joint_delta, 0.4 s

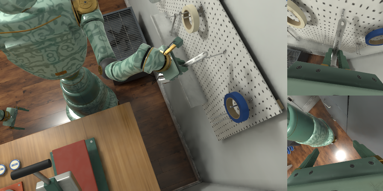R joints -2 58 -55 74 -75 31 -101, 193 -375 770, 11 46 -88, 89 -45 -12, 110. L joints 86 0 24 76 44 142 -34, 466 507 1476, 0 69 -72, 100 1 1, 21. Torso joints 511. Camera 779 243 2252, -31 11 -95, 33 94 0

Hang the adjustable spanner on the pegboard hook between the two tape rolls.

R500500501499501500499500 L464510489529534487505479
